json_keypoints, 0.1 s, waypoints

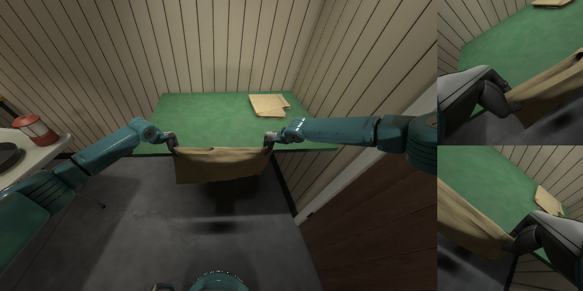R 620 -221 55, -9 14 -99, 100 4 -8, 0, tips 15 36 125, 17 51 126, 6 45 62. L 619 193 56, -12 -27 -96, -99 -4 13, 0, tips 16 -24 123, 20 -39 121, 5 -39 121. Base. Head 0 45. Camera 150 0 564, 71 0 -71, 0 -100 0
{"right": {"points": [630.9, -238.3, 173.3, 610.2, -221.8, 55.9, 630.1, -221.0, 54.2], "thumb": [14.6, 36.4, 125.0], "index": [16.6, 51.3, 125.6], "middle": [6.4, 44.9, 62.5]}, "left": {"points": [633.4, 225.7, 170.9, 609.0, 192.9, 57.6, 628.8, 193.6, 54.9], "thumb": [16.3, -23.5, 123.5], "index": [20.1, -38.7, 120.9], "middle": [5.0, -38.5, 120.5]}, "base": [0.0, 0.0, 0.000], "head": [-0.002, 0.786]}

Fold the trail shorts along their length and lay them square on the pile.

{"right": {"points": [630.7, -237.9, 173.5, 609.9, -221.5, 56.1, 630.0, -220.7, 54.4], "thumb": [19.7, 70.8, 108.3], "index": [24.0, 18.9, 107.1], "middle": [6.4, 44.9, 62.8]}, "left": {"points": [633.1, 226.1, 171.6, 608.8, 193.2, 58.4, 628.6, 193.9, 55.7], "thumb": [18.1, -48.1, 115.2], "index": [18.1, -27.5, 114.0], "middle": [5.1, -37.3, 119.6]}, "base": [0.5, -0.1, 0.000], "head": [-0.004, 0.786]}
